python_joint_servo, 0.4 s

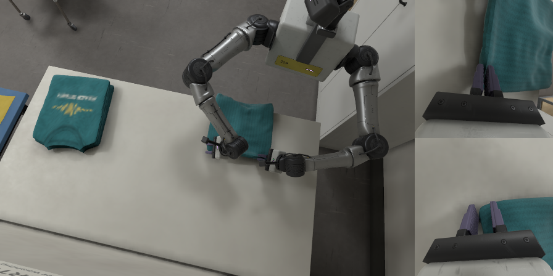R joints 99 29 -114 88 80 -103 -51, 574 -259 25, -2 -59 -80, -95 -23 20, 26. L joints 79 24 -83 87 -69 62 -22, 539 -27 29, -18 -64 -75, -94 -11 32, 7. Torso joints 144. Base. Camera 919 -194 1138, -33 -8 -94, -33 94 3
right.servo_j([1.734, 0.515, -1.989, 1.542, 1.403, -1.790, -0.887])
right.gripper.move(0.026)
left.servo_j([1.372, 0.416, -1.454, 1.512, -1.212, 1.086, -0.385])
left.gripper.move(0.007)
torso.move(0.144)
base.move(0.000, 0.000, 0.000)

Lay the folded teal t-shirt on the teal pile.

right.servo_j([1.729, 0.503, -1.993, 1.520, 1.428, -1.819, -0.921])
right.gripper.move(0.018)
left.servo_j([1.371, 0.417, -1.455, 1.515, -1.215, 1.084, -0.383])
left.gripper.move(0.005)
